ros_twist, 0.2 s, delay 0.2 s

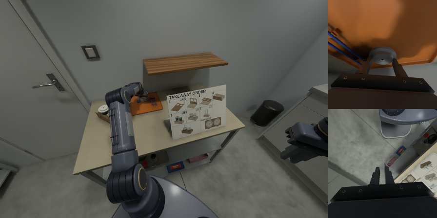R 356 -234 318, 0 0 -100, 0 100 0, 14. L 648 595 27, 50 19 -84, -36 93 0, 59. Base. Camera 43 41 664, 62 35 -70, 49 -87 0

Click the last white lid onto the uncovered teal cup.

right_twist: {linear: {x: 0.002, y: 0.001, z: 0.000}, angular: {x: 0.00, y: 0.00, z: 0.00}}
right_gripper: {position: 0.014}
left_twist: {linear: {x: -0.122, y: 0.017, z: 0.078}, angular: {x: 0.00, y: -0.01, z: 0.32}}
left_gripper: {position: 0.056}
cmd_vel: {linear: {x: 0.000, y: 0.000}, angular: {z: 0.00}}
